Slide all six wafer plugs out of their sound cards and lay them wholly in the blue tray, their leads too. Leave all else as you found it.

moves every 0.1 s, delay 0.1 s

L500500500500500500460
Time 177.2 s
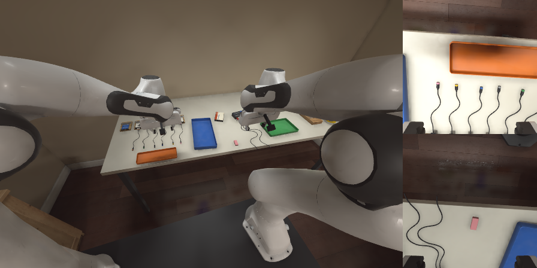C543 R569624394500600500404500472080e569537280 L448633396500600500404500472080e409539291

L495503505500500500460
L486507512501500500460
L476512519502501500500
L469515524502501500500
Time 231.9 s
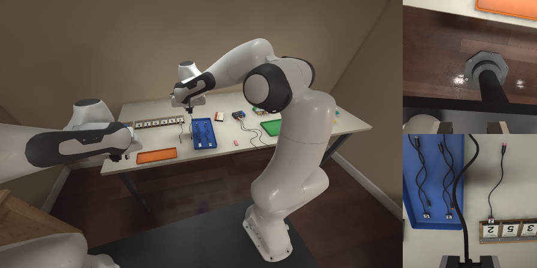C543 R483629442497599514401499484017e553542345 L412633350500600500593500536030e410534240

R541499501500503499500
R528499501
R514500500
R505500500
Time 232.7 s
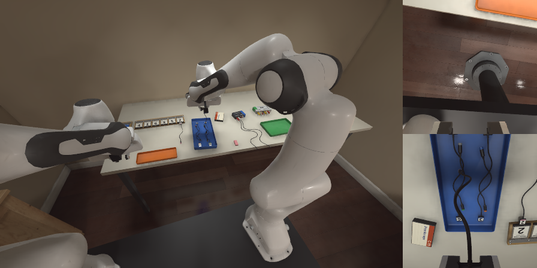C543 R502629443498599514401500488017e558538338 L412633350500600500593500536030e410534240

hold
hold
hold
hold
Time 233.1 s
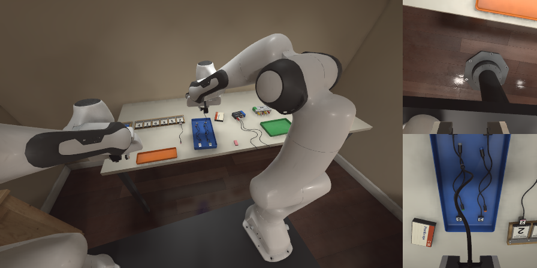C543 R502629443498599514401500488017e558538338 L412633350500600500593500536030e410534240

hold
hold
hold
hold
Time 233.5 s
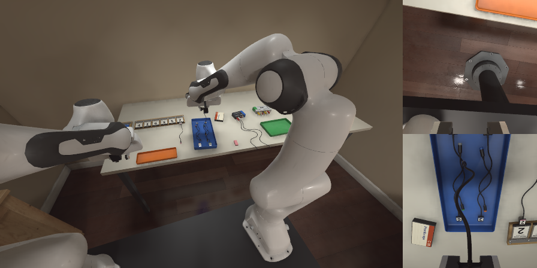C543 R502629443498599514401500488017e558538338 L412633350500600500593500536030e410534240

hold
hold
hold
hold
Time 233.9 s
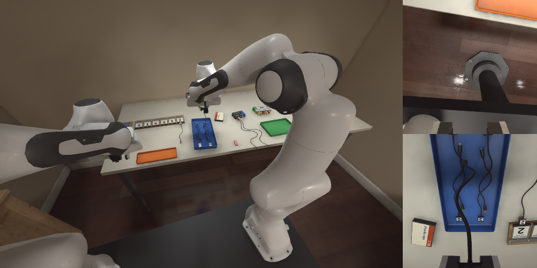C543 R502629443498599514401500488017e558538338 L412633350500600500593500536030e410534240

hold
R500512500
R500524501
R499535506
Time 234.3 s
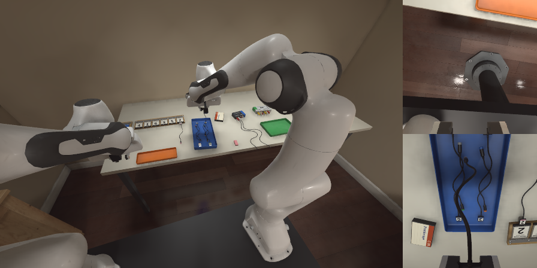C543 R502631443498599514401500488017e558538339 L412633350500600500593500536030e410534240

R498537512
R497536522
R497532531
R497530536
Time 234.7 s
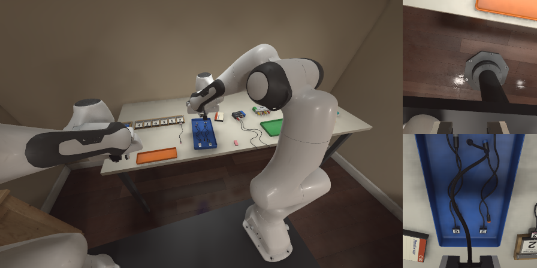C543 R501646448499599514401500488017e555544350 L412633350500600500593500536030e410534240

R496530536e495529535
R496531533
R497533529
R497534523
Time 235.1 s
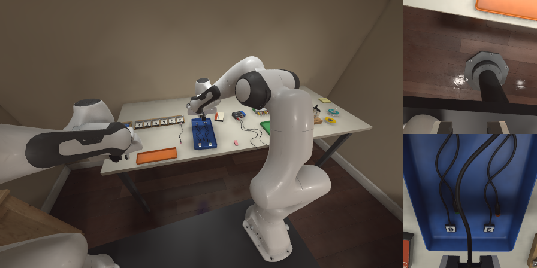C543 R499660464499599513401500488017e552557365 L412633350500600500593500536030e410534240

R498533518
R499529511
R499522505
R500512501
